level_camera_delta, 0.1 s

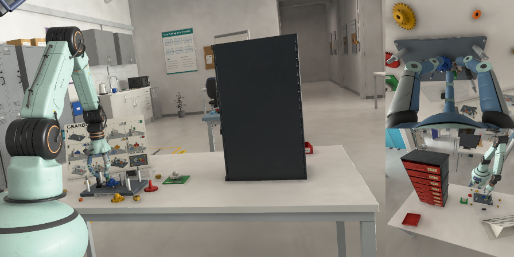R -428 385 1460, -1 100 -1, -68 0 73, 30, tips 0 -23 147, 19 11 146, -20 12 147. Base. Camera 472, -2 16 99, 99 12 0

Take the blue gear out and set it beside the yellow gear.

R522500518501493500501t500500500i500500500m500500500 B500500500
